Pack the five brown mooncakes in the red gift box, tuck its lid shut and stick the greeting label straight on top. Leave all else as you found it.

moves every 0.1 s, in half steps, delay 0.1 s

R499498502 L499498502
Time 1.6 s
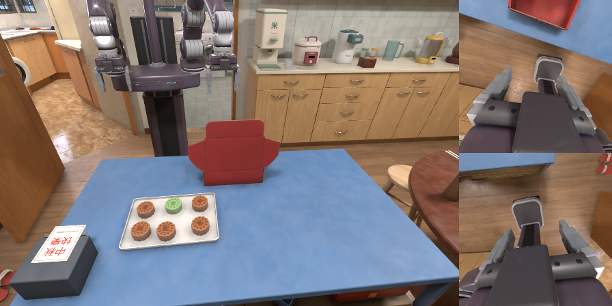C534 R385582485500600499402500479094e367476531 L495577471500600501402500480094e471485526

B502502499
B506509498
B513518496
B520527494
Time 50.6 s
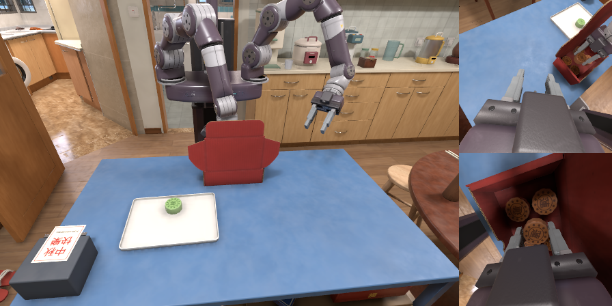C534 R506634425514599501501500400051e477517454 L573594424452567443423499564046e572497484

R498536503498500499508
R499520502
R499502502
R497472500
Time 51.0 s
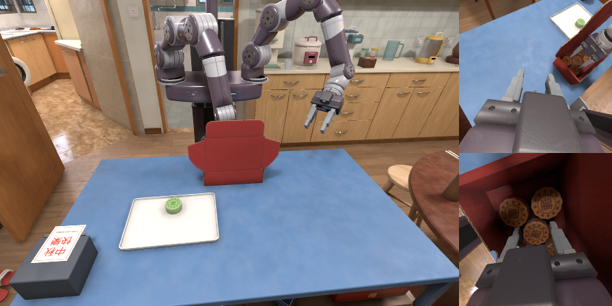C534 R506639426514599500501500400059e478521453 L573594424452567443423499564046e572497484

R496444502
R496416502
R492402504499500502500
R465406508493504502500
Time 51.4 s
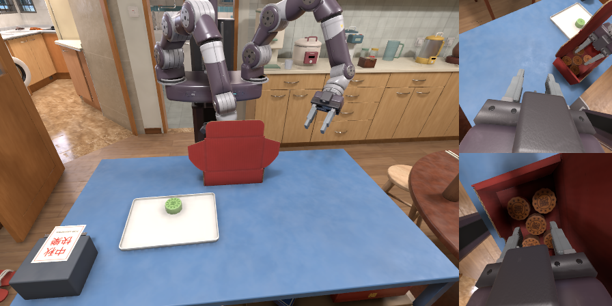C534 R506623426515599499501499400059e474509458 L573594425452567443423499564046e572497484

R437422512485508503500
R413442513479512504500
R397458511476514504500
R390472498473514502500
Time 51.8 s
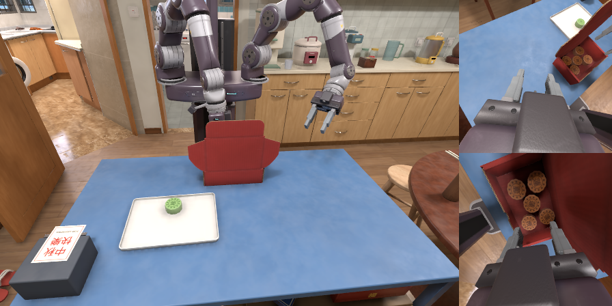C534 R490610428512598484494485401059e464494467 L573594425452567443423499564046e572497484

R390480485474514500500
R390484478476514499500
R391486473477514497500
R406484462482510491500 L498496503498500499500
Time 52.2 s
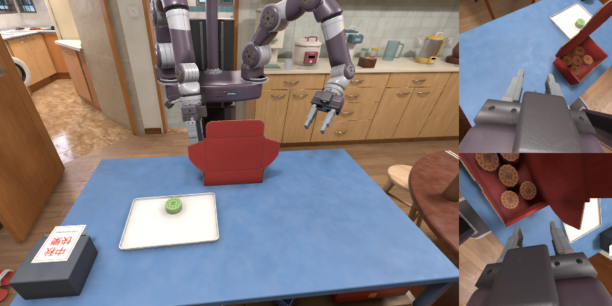C534 R468607423512593466484468407059e450493475 L573594424452567443423499564046e572497484

R424482451491506485497e453482453 L498498503
R447484441499504482500
R467482438503502477500 L498500499
R480484444507498475497
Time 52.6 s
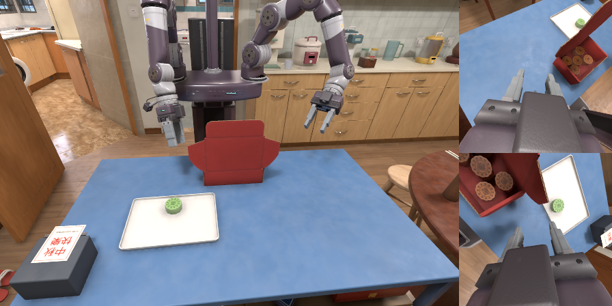C534 R456603412523590463477468408056e440489463 L573595424452567443423500564046e572497483

R483482438509496472500
R479478433510496467500
R476476427512496466500
R476476427512496466497
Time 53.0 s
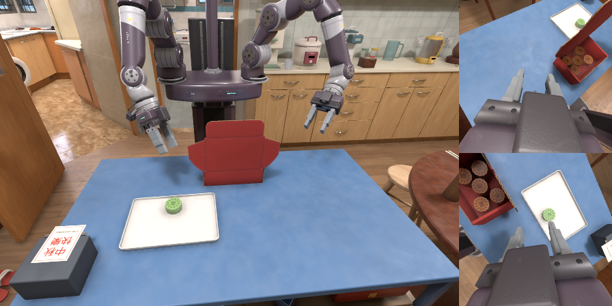C534 R452599398544585471474481405053e431494454 L573594425452567443423500564046e572497484

R477476426512496466500
R478474424512496466497
R481476434509498469500
R484482449507498475500
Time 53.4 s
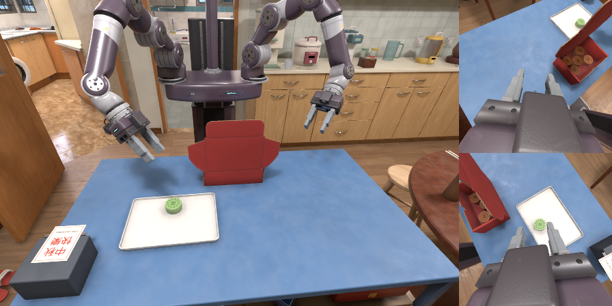C534 R448594382563575480474496403047e422506445 L573594424452567443423500564046e572497484

R491488473502498484500
R497494490501500493500
hold
hold
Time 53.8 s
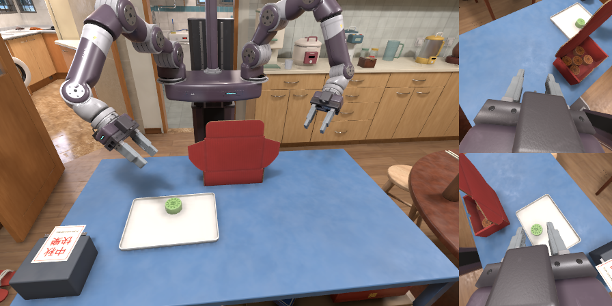C534 R446593379569571482475500403047e419511442 L573594425452567443423500564046e572497484

hold
hold
B498501500
B488504500
B474509501
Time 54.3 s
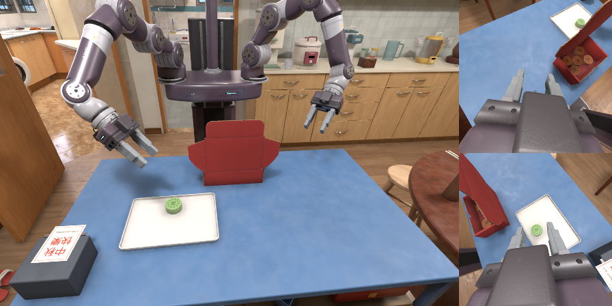C534 R447593379569571482475500403047e420511444 L573594425452567443423500564046e573497485

B460513501
B450517501
B445519502
B447518502
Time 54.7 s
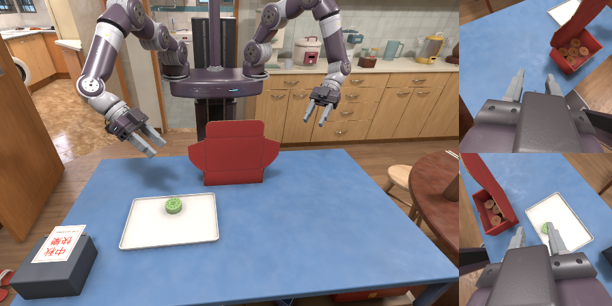C534 R451593398569570482475500403047e425511464 L577594444453567443423500564046e578497506

B454515501
B465512501
B479507501
hold
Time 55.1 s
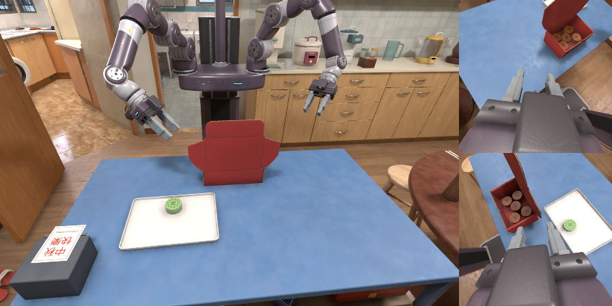C534 R457593416569571482475500403047e429512479 L583594463453567442423500563046e582497522

R497502495
hold
hold
hold
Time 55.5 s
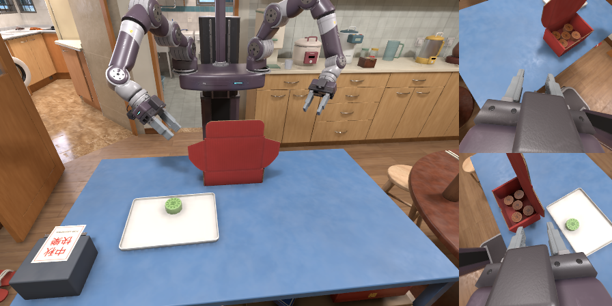C534 R456594415569571483475500403047e429511479 L582595462453567443423500563046e581497522

hold
hold
hold
hold
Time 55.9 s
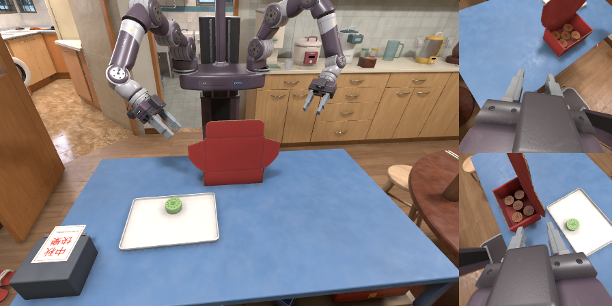C534 R457593416569571482475500403047e429511480 L583594463453567442423500563046e581497522

hold
R502500501 L484500485500506500500
R504502498 L468502463501512498500
R508504493 L451504439501516498500
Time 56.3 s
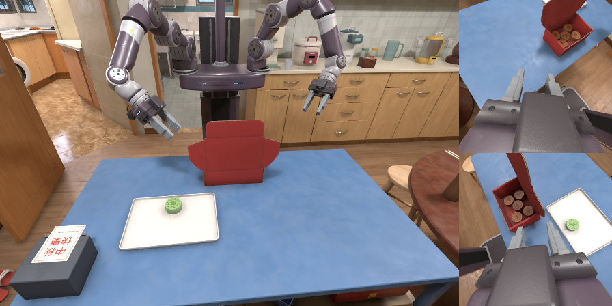C534 R457593416569571483475500403047e429512479 L580595460451567444425500566046e580498519

R510506490 L441506426501520498500
R510508490 L436506422501522498500
R511506489 L435504421500522497500
R513506490 L436504422500522497500
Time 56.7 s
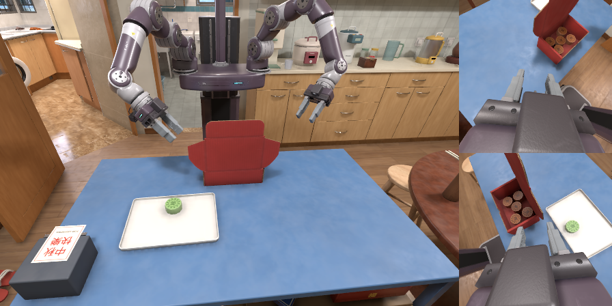C534 R459595413569571483475500403047e431514478 L569597445445569453435500576046e575503507

R513506490 L436504419501524498500
R510506490 L438506421501522498500
R510506490 L438506423500522497500
R508506493 L447504435498518499500
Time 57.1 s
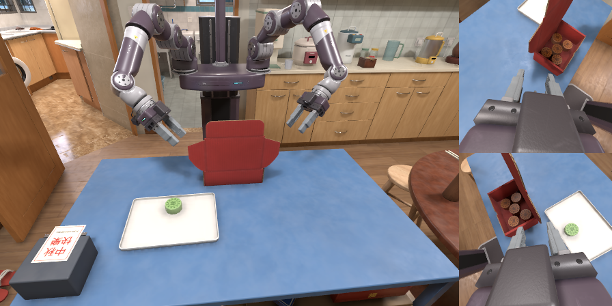C534 R462597410569571483475500403047e432517476 L555598428439570464449500586046e568512495

R507502498500498500500 L460502451500512500500
R506498499 L479500476500506500500
R502498501 L493498492
hold
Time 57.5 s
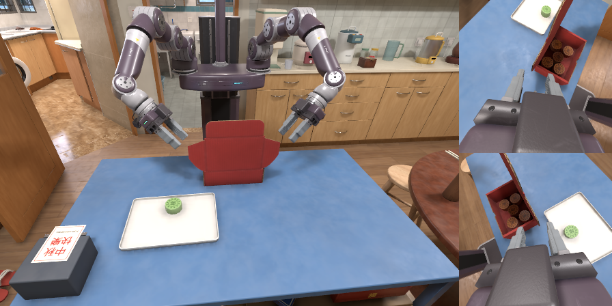C534 R463598409569571483476500403047e433518475 L548599419437571470456500590046e566517490

hold
hold
hold
L500498503
L502498504
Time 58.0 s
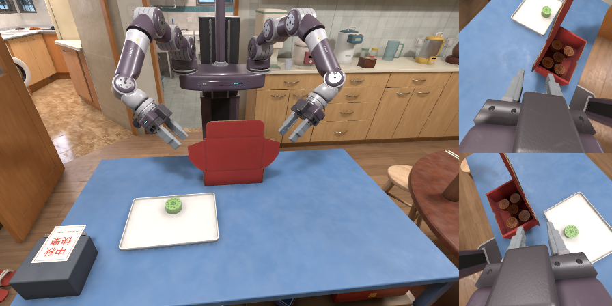C534 R463598409569571483476500403047e433518475 L548599419437571469456500590046e566517490

hold
hold
hold
R514510501 L486512499500502500500
R531524499 L471526498
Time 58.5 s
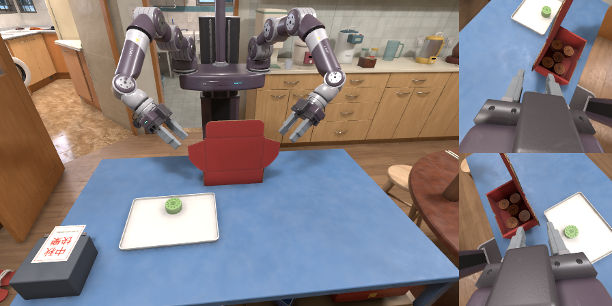C534 R463598409569571483476500403047e433519475 L549599419437571469456500590046e565518490

R540536498 L461536495
R540536498 L462536493
R536534500 L465534493
R533530500 L469530494
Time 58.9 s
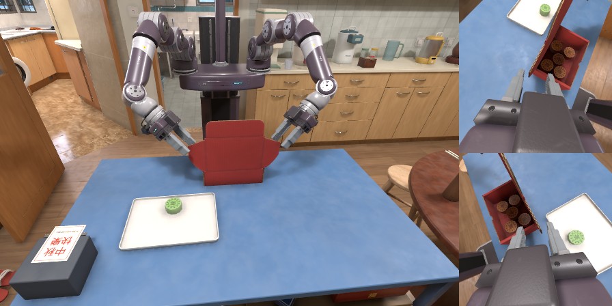C534 R471605408569571484477500403047e438523473 L541607417436571470457500590046e562523487

R519516502 L480516497
R506504502
R500498503
R500498503500502500492 L500498503499500502492
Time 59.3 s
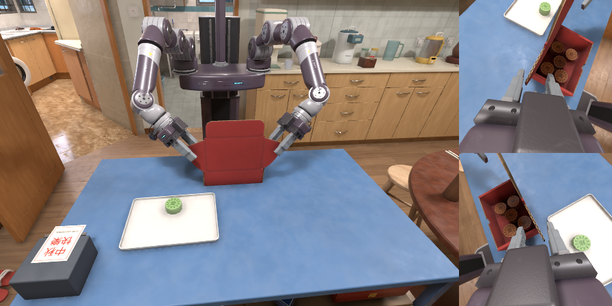C534 R474609408569571483476500403047e439525472 L537610416436571470457500590046e560524486

hold
L500500503500500500492
R499498502499500502492 L500498503
L500498503498500499492
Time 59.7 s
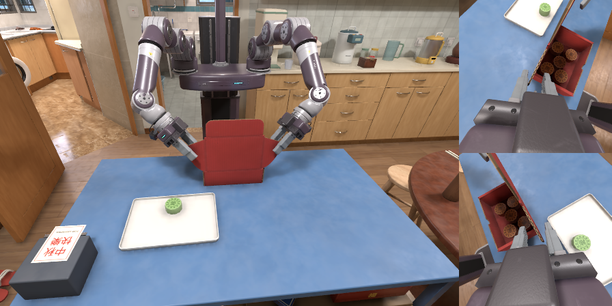C534 R475609408569571483476500403031e439525472 L538610416436571470457500590031e560524486

R500498503500500500492
L500498503500500500492
R500498503500500500492
L499498502500500500494
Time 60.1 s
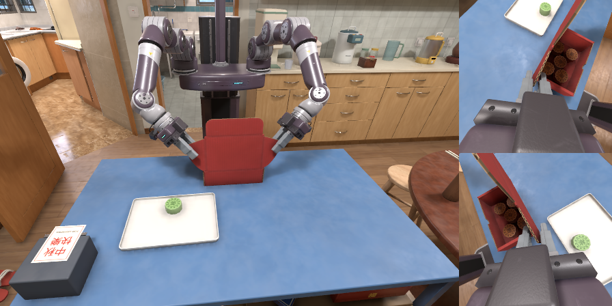C534 R475609408568571483476500403016e439525472 L538610416436571469457500590015e561524486

R500498503498500499494
L499498502500500500497
R499498502500500500496
hold
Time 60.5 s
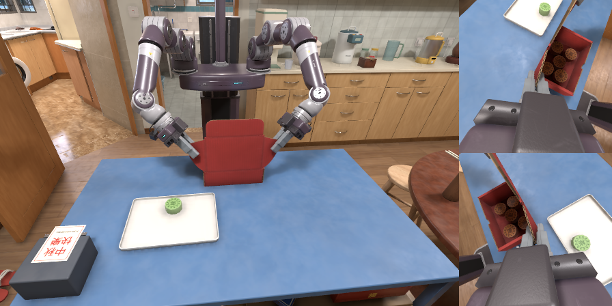C534 R475609408569570483476499403009e439525472 L537610416436570470457500590007e560525486

L500498503498500499497
R498498503500502500500 L500498503498498499500
R500498510498510499497 L499498507496490499500
R500498516496520499500 L496498515493480499500
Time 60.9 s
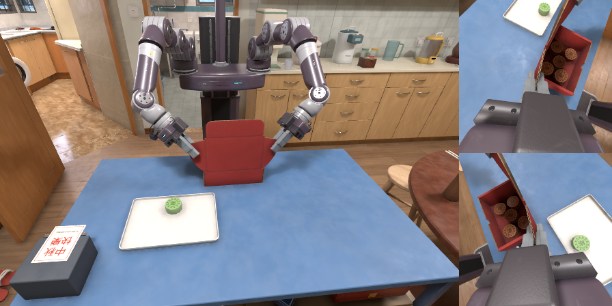C534 R475609408568571482476499403008e439523473 L537610416436570469457500590007e560523486

R502500520492528497497 L492500519492472501500
R501500521492534497500 L492500519490466500500
R504500521492538497500 L491500518489464501500
R504502521492538497500 L492502517489464501500
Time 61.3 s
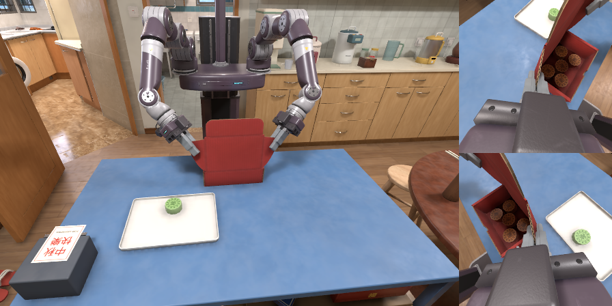C534 R475609412564568464455494411007e441515476 L536610420444568452438506579007e557516491

R505502519491536495500 L490502515490464503500
R506502518491536495500 L492502514490464503500
R507502513494536495500 L490502513492462504500
R509502512497536495500 L490502510495462503500
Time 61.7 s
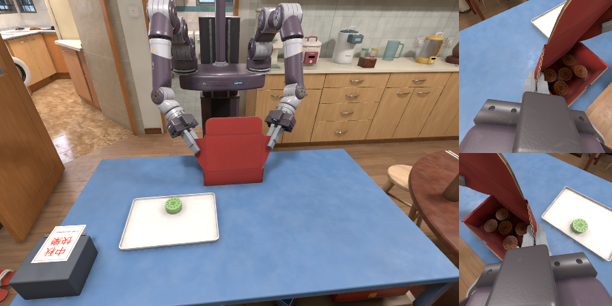C534 R476609415553562443433490427007e446511478 L534611422458562434420509559007e551514495

R509502512499538494500 L489500507496462505500
R510502510502538494500 L489500504498464506500
R509500507502536494500 L489500504499464507500
R511500506502536494500 L488500503499462507500
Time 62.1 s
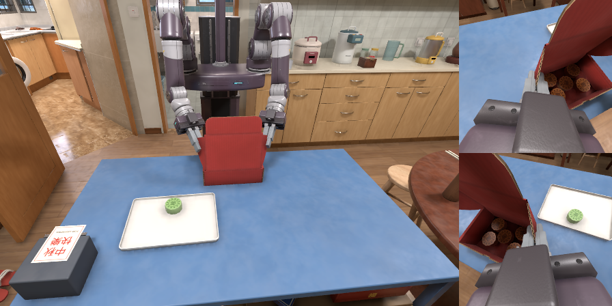C534 R478610417538559429415493448007e454510480 L533612424476559423407507535007e544513498

R511500506502538494500 L488500503501460506500
R513500505501538496500 L487500500498462506500
R513502505497536495500 L486500502495464506500
R514504508491534493500 L488502503489464507500
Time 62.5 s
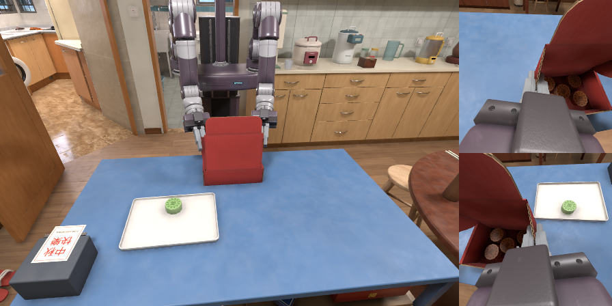C534 R479610418520559421404497473007e464511482 L530612425495558419400503508007e534514499

R511508511482528491500 L488506506481470505500
R509510515475522490500 L490510513473478502500
R505514517469512494500 L493512515467488500500
R503516515465504496500 L496514515466496498500
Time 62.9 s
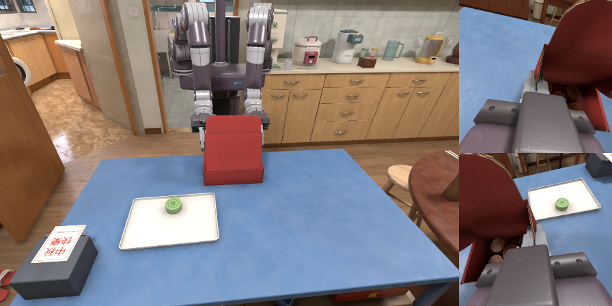C534 R481612420507546411400501492007e474520482 L529614427510546412401500488007e526523498

R502518514464500494500 L498514516464498497500
R502518514464498494500e517588478 L498516516464500497500
R500516513470498497500e516578482 L496514515470500497500e492546494
R501512511477500497500 L499510512477500497500
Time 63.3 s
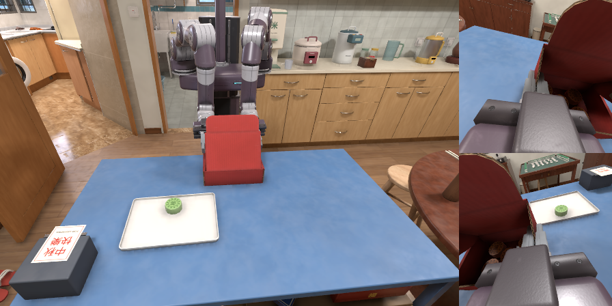C534 R481615423508522403400501492007e478536478 L528618430512522403401499488007e524538496

R501508508487500497500 L499504507486500499500
R502502504 L499500504
hold
hold
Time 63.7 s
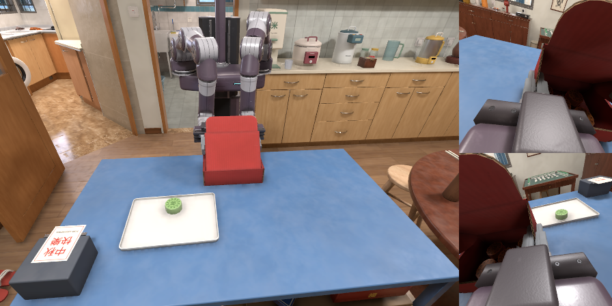C534 R481617424508514401400501492007e478541478 L528619431511514402401498488007e523542496

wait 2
L499496502
L497496500
hold
L499498502
hold
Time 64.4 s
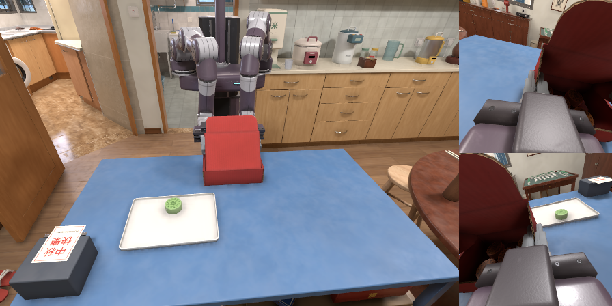C534 R480617424508514401400501493007e478541478 L528619431511514402401498488007e523542496

R503500502498500499512
hold
hold
hold
R502496504
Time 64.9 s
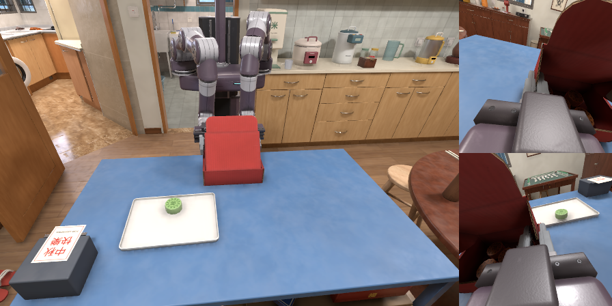C534 R481617425507514401400502493019e479541478 L528618431512514402401498488006e523542496

R499494527
R495490555
R495482575501498506500
R495474580501494511503
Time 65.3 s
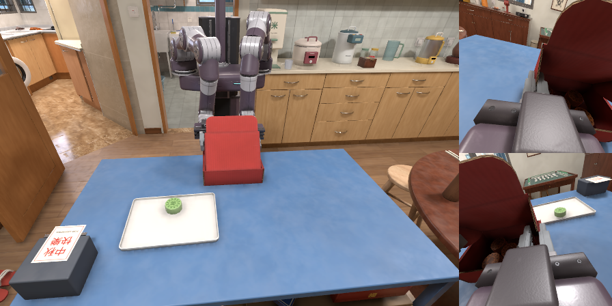C534 R480615434508515401400500492019e482540480 L528618431512514402401498488006e523542496

R498470557504490521500
R501468528505486529507
R503466512505484532500
R503466510506484535503
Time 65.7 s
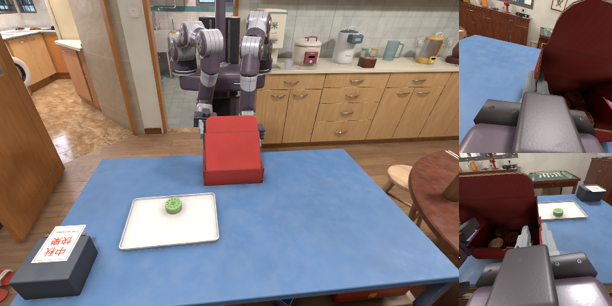C534 R480609443514521403403482483026e482532483 L528618431512514402401498488006e523542496

R504466508506484535500
R504466508506484535500
R503466510507484533500
R505466509507484533500
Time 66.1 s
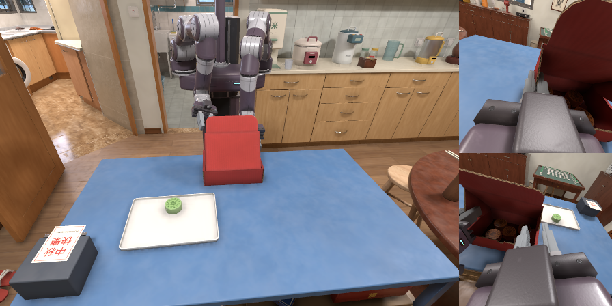C534 R481602444518529406414459471029e478519485 L528618431512514402401498488006e523542496

R511464506507484533500
R516462502507486533503
R522460497507486533500
R526458493507484533504
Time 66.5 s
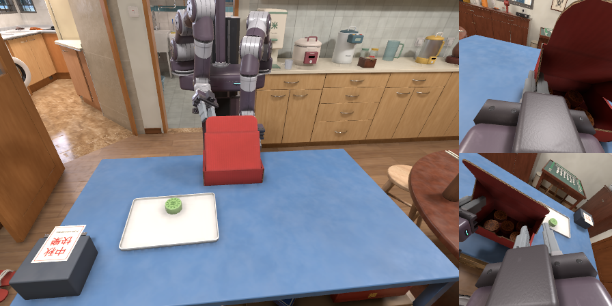C534 R484595445520538410430441459032e475504492 L528618431512514402401498488006e523542496

R529456489507484533500
R529456492507484533503
R529456492507484533500
R530454491508484535500
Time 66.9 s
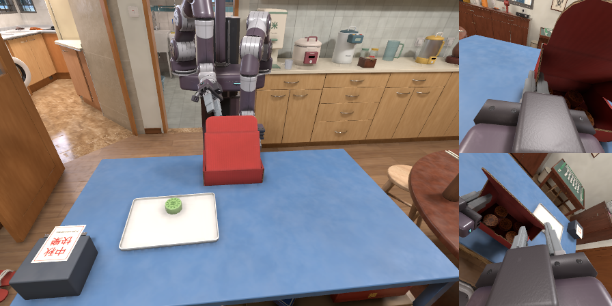C534 R490586443519548414452428449038e473491503 L528618431512514402401498488006e523542496

R529456489507484536500
R527458491506484535500
R530468485507486533500
R534482476507486533503
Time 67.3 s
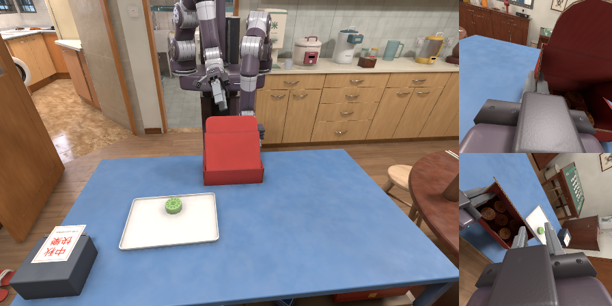C534 R496578440515556419477422442038e470484512 L528618431512514402401498488006e523542496

R541508464507484533500
R543532455507484533500
R534542466506486528500
R521546489502490520500
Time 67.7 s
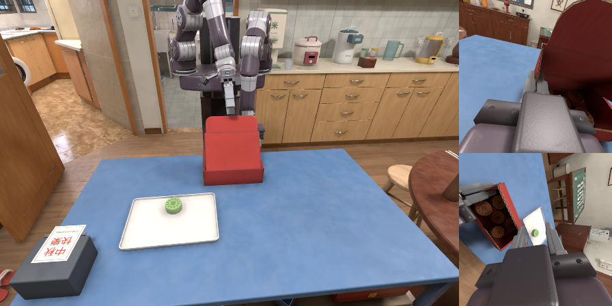C534 R505583431510563423502423436041e476489507 L528618431512514402401498488007e523542496

R506550515500494510500
R498556529
R496562522
R497562508
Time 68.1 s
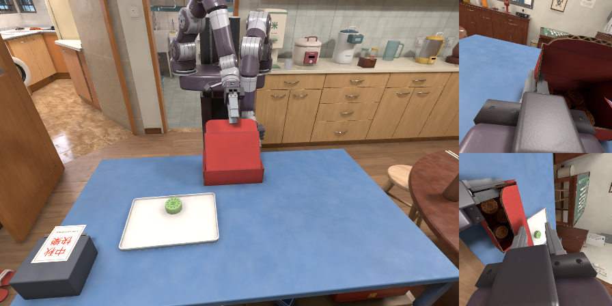C534 R506593435509564423507423437040e482495503 L528619431511514402401498488007e523542496

R497540500
hold
hold
hold
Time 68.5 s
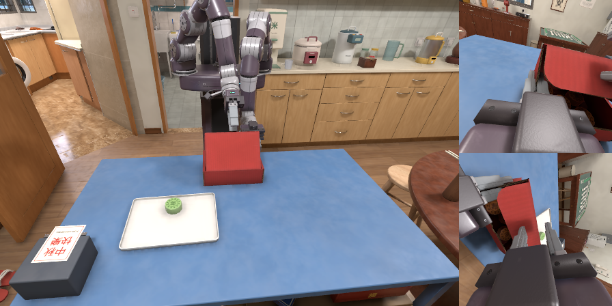C534 R506598434509563423507423437040e483498501 L528619431511514402401498488007e523542496

L499496502500498500512
L500496500
R498504503
hold
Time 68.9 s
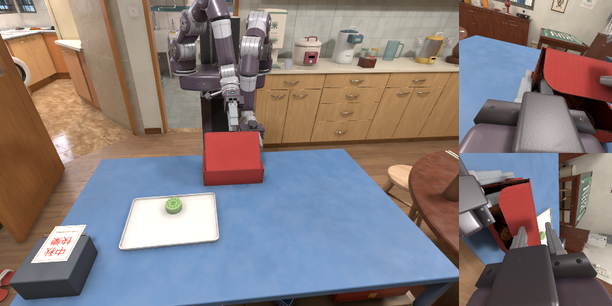C534 R506598435509564424507423437040e484498501 L528618431512513402401498487019e523542496

L499500507
L497496530
L494492556
L494488582501502498500
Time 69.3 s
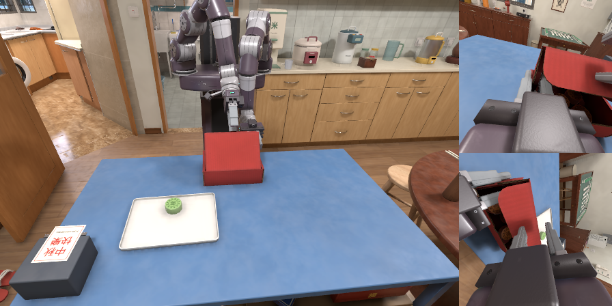C534 R506598435509564424507423436041e484498501 L527618436512514402401498487019e521540498

L499486588504506498496
L528488552509516495500
L552492508516526492496
L568494485519530492500
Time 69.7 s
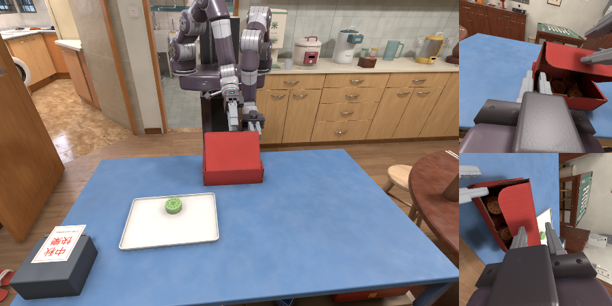C534 R506598435509564424507423436041e484498501 L532615447502521402400502498010e530534499

L568496482519532492500
L556496478520532490500
L543500471520532490500
L525510461520532490500
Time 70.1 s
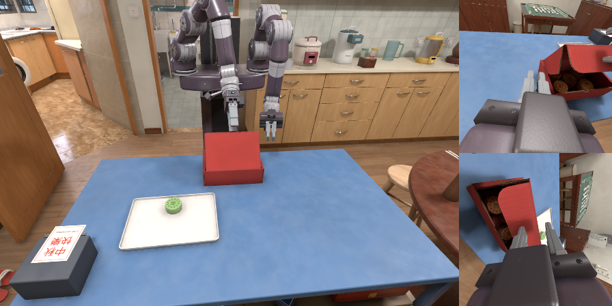C534 R506598435509564424507423436041e483498501 L543615442482535408403506522010e553526500

L509516453520532490503
L495518448520532490500
L489520446522532492495
L489522446522532492500
